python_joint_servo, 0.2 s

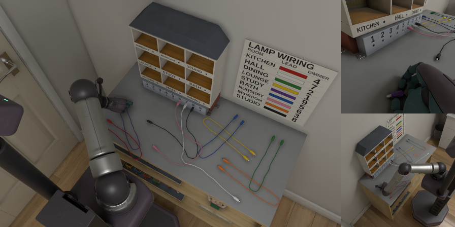R joints -51 71 5 76 114 -58 4, 516 357 -1, 47 16 -87, 32 -95 0, 13, tips 18 27 106, 18 66 108, 7 44 74, -10 40 66, -21 39 60. Torso joints 734. Base. Camera -88 -370 1327, 43 30 -85, 51 -86 -5
arm.servo_j([-0.886, 1.239, 0.087, 1.320, 1.989, -1.013, 0.062])
arm.gripper.move(0.013)
arm.move_thumb(0.018, 0.027, 0.106)
arm.move_index(0.018, 0.066, 0.108)
arm.move_middle(0.007, 0.044, 0.074)
arm.move_ring(-0.010, 0.040, 0.066)
arm.move_little(-0.021, 0.039, 0.060)
torso.move(0.734)
base.move(0.000, 0.000, 0.000)

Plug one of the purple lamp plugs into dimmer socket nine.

arm.servo_j([-0.885, 1.249, 0.085, 1.315, 1.985, -1.009, 0.065])
arm.move_thumb(0.017, 0.027, 0.106)
arm.move_index(0.018, 0.067, 0.108)
arm.move_middle(0.007, 0.043, 0.073)
arm.move_little(-0.021, 0.039, 0.059)
